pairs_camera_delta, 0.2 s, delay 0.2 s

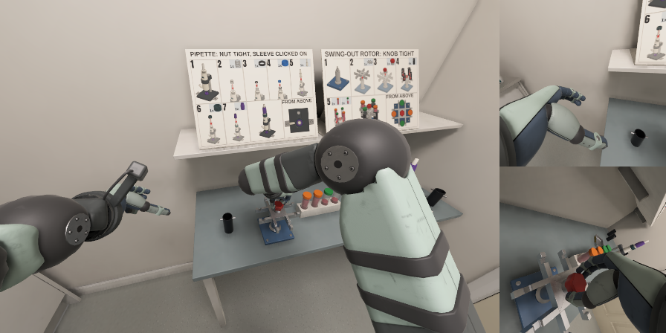R 104 137 606, 0 82 58, 79 -36 50, 35, tips 12 15 105, 21 63 105, 5 62 105, -9 34 50. L -207 77 358, 38 33 87, 81 33 -48, 72, tips 12 3 105, 20 -81 105, 5 -81 105, -8 -34 56. Base. Head -12 35. Camera 611, 0 -82 -58

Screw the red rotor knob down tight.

R: position x=+0 y=+0 z=+0 rotation rx=-0.2 ry=-2.9 rz=-2.1 grip=+9 thumb thumb_x=+1 thumb_y=-5 thumb_z=+0 index index_x=-1 index_y=+4 index_z=+0 middle middle_x=+0 middle_y=+5 middle_z=+0 ring ring_x=+0 ring_y=+0 ring_z=+4 | L: position x=-1 y=+0 z=+1 thumb thumb_x=+0 thumb_y=+0 thumb_z=+0 index index_x=+0 index_y=+0 index_z=+0 middle middle_x=+0 middle_y=+0 middle_z=+0 ring ring_x=+0 ring_y=+0 ring_z=+0 | base forward=+0 left=+0 turn_left=+0.0 | head pan=-0.1 tilt=+0.1
